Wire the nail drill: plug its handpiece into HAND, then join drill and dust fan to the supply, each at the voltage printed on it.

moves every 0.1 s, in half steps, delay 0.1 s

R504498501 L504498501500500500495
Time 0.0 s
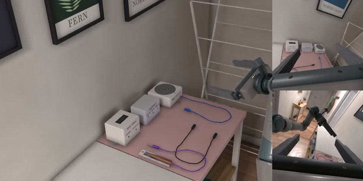C532 R640651571440529425420469552128e701686682 L569672544450529582569456558128e593724446

L497506503497500499500
L485520507493500498489
L466542513489498497500
L445566520484496495486
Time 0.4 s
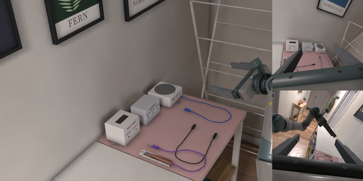C532 R641651571440529425420469552128e701686682 L567674544450531581569457559112e593724446

L429588527477496493500
L418604531472496490487
L412612533470496491500e495486497
L408616534470494491486e488476502
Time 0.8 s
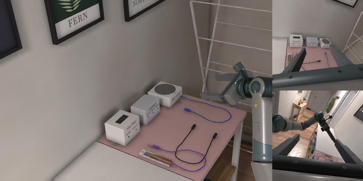C532 R641651571440529425420469552128e701686682 L556687549450543576566462565085e594724445

L406618535469494489500e480472509
L406616533467494490487e472468518
L406616533467494490500e465476535
L405616531468494492486e462490552
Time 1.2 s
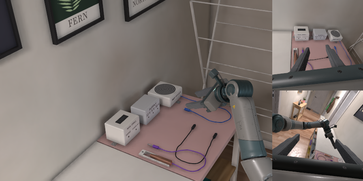C532 R641651571440529425420469552128e701686682 L540706554452558566562470572058e591720446

L406616533468494492500e462508569
L407616532470494491487e462520584
L411618531470496491500e465528591
L417622529467496490500e468532597
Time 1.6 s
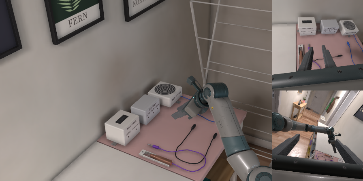C532 R641651571440529425420469552128e701686682 L525725559454571553558479579031e586720455

R504498499 L425626527467496490500
L434632524468494492500
L444630520470494491500
L454626515472494492500
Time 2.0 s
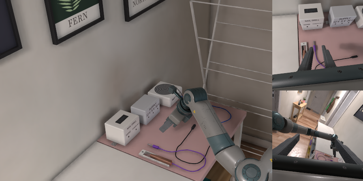C532 R640651571440529425420469552128e701686682 L512746564457582539556490583031e581725469

L466608511475496494500
L477584506480496496500
L489552504
L496526501
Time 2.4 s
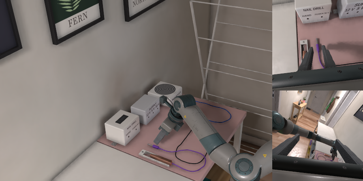C532 R640651571440529425420469552128e701686682 L507763565460588527553499585031e580729479

L500508500498500501500
hold
hold
hold
hold
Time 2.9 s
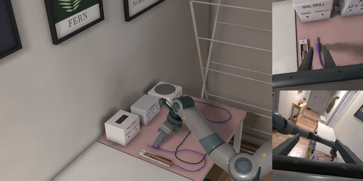C532 R641651571440529425420469552128e701686682 L506766565460588525553500585031e580729481

hold
L504494501
hold
L504494501
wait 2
L499508503500500500488
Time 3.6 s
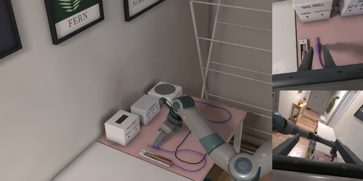C532 R641651571440529425420469552128e701686682 L506765565460588525553500585031e580729481

L494518506e504514518
L492530507
L494532506
L496532506
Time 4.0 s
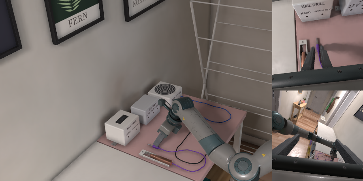C532 R641651571440529425420469552128e701686682 L505768566460588525553500585019e580731482

L499526503
L501516502
hold
hold
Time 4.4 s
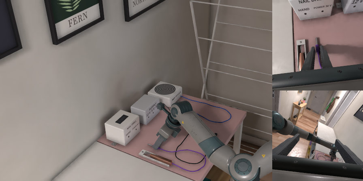C532 R641651571440529425420469552128e701686682 L504773567460588525553500585019e581732483

L502498499500500500481
hold
hold
hold
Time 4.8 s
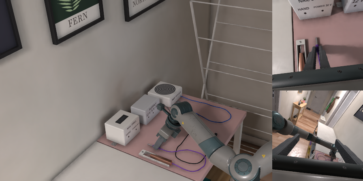C532 R641651571440529425420469552128e701686682 L504773567460588525553500585011e581733483

L502494499
L500484500
L494470502
L480456502
L461450504
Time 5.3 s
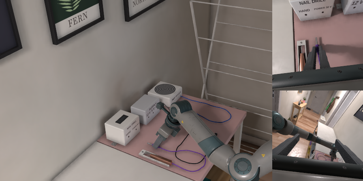C532 R640651571440529425420469552128e701686682 L504772567460588525553500585011e580732484

L441460507500502500500
L427474509
L428488513
L438494516
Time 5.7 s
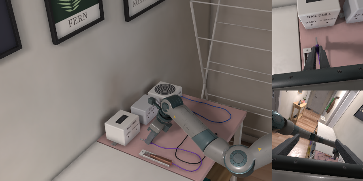C532 R641651571440529425420469552128e701686682 L494766568461589525554499584011e577727489

L451496518
L464498518
L478498511
hold
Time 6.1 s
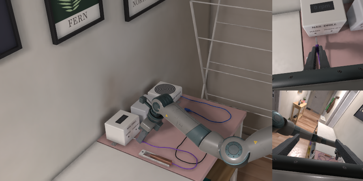C532 R641651571440529425420469552128e701686682 L486766571461589525554500584011e575724497

hold
hold
hold
L497498503
L492498507
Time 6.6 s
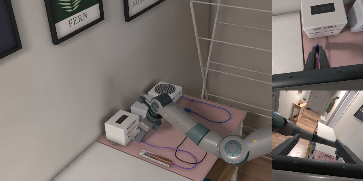C532 R641651571440529425420469552128e701686682 L485766571461588526554500584011e574724499

L487498511
L487498511
L483496514
L482496514
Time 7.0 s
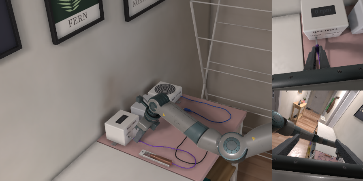C532 R641651571440529425420469552128e701686682 L483766572461588525554500584011e574723502

L478496518
L476496518e490472539
L475496521501502502500e486460534
L471496522e485452530
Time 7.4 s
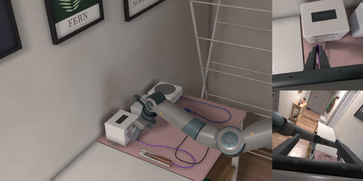C532 R641651571440529425420469552128e701686682 L480766574462589525554500584011e573720507

L470496524e485448530
L466494524e483444531
L468496519e490456520
hold
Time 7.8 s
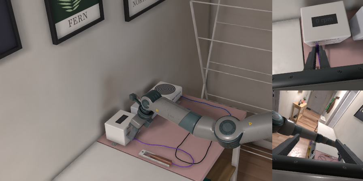C532 R641651570440529425420469552128e701686682 L477766577463590524555500584011e571712511

hold
L481496513503498510500
hold
hold
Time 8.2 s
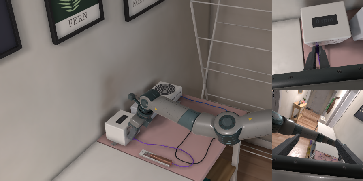C532 R641651571440529425420468552128e701686682 L477766577464590524555500584011e570708512

hold
L488496508
L497496503
L500496500
L502496499
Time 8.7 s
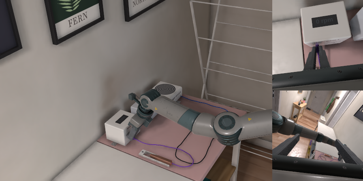C532 R641651571440529425420469552128e701686682 L477766577464590523554500584011e570708511

hold
L501496502503500503519
hold
hold
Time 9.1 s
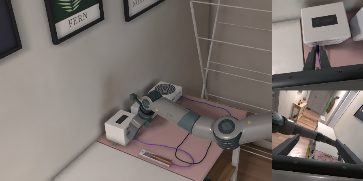C532 R640651571440529425420469552128e701686682 L476766577461589525554500584029e570710507

hold
L506492498
L510480497
L516466493
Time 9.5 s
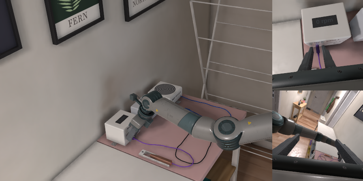C532 R641651571440529425420469552128e701686682 L476766577461589525554500584030e570710506

L529448491
L543438490501496497500
L556446498503486491500
L564462504505474482500
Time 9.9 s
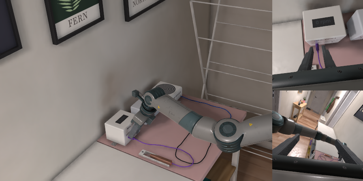C532 R640651571440529425420469552128e701686682 L480760575461588525554500584030e569708501

L569482513506466475500
L571492519507460470500
L572498521507460468500
L572500521507458468500
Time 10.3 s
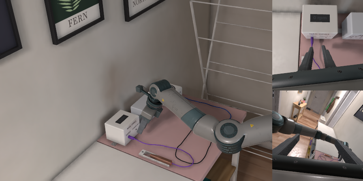C532 R641651571440529425420469552128e701686682 L490755577467592522539492592030e569708500

L574500522507458470500
L575502524505458471500
L574502522505458471500
L573500523507458468500
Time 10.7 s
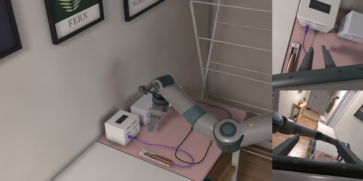C532 R641651571440529425420469552128e701686682 L501756580478595520515483597030e570709503

L573500525507460468500
L573500525507460468500
L573500525507460470500
L573500525507458470500
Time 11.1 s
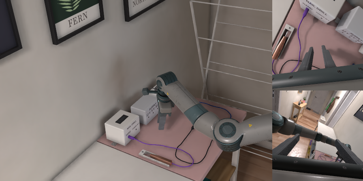C532 R641651571440529425420469552128e701686682 L512756584490598520489479597030e570711506

L574500526507458470500
L574500526507458470500
L574500526507458470500
L573502525507458468500
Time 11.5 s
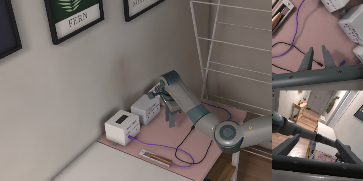C532 R641651571440529425420469552128e701686682 L523757588501597523464479591030e571714507

L571504525507460468500
L571508525507460468500
L570512528507460470500
L569516526507458470500
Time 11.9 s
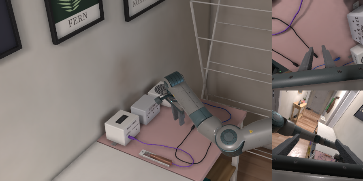C532 R641651571440529425420469552128e701686682 L534758592511595528441484579030e573719507

L566520527507458470500
L562526524507458470500
L554528522506462473500
L544528517505468475500
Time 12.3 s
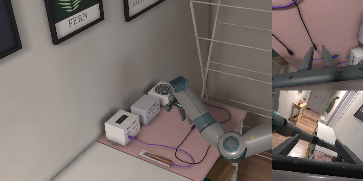C532 R641651571440529425420469552128e701686682 L544761597519592535423492563030e575726505

L529520512
L516510505503490491500
hold
hold
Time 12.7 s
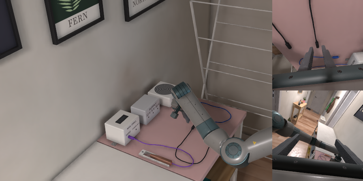C532 R641651571440529425420469552128e701686682 L549765599523589539415499552030e578731504

hold
L506508504500498500489
L507520508
L510530511
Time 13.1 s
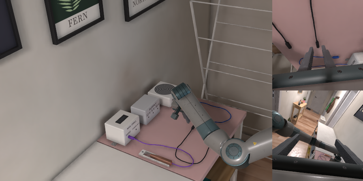C532 R641651571440529425420469552128e701686682 L550766599524588540414500551022e578732504

L508532510498498501500
L507530508
L506526504
hold
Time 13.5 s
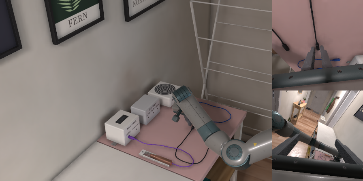C532 R641651571440529425420469552128e701686682 L551771600524589540413500550019e579734505

L502508499
hold
L502500499501500502481
hold
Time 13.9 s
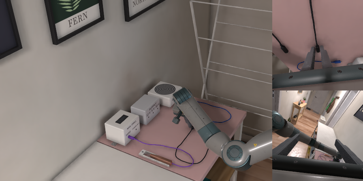C532 R641651571440529425420469552128e701686682 L551773601523589540413500550019e580735505

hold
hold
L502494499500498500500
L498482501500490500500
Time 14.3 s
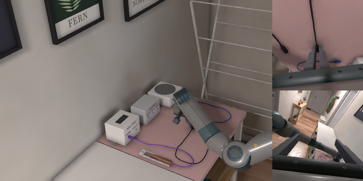C532 R641651571440529425420469552128e701686682 L551773601523589540413500550011e580735504

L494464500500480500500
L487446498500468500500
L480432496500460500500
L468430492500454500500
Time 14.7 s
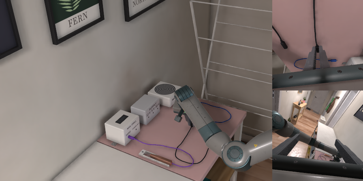C532 R641651571440529425420469552128e701686682 L549768601518589542408500540012e579734503

L454436488500452500500
L439452480500450500500
L431470476502450499500
L424484472501450502500
